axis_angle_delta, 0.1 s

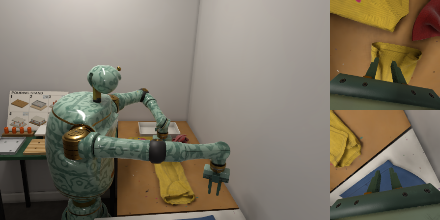R 651 -136 142, 0 0 -100, 98 -21 0, 25. L 384 291 67, 0 0 -100, 97 23 0, 35. Base. Camera 441 -1140 878, -3 94 -34, 100 6 7

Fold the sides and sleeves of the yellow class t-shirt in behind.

right position: 0.0 0.0 0.0
left position: -0.1 0.1 -0.2; rotation: 0.00 0.02 -1.00 1.5
base: 0.0 0.0 0.0
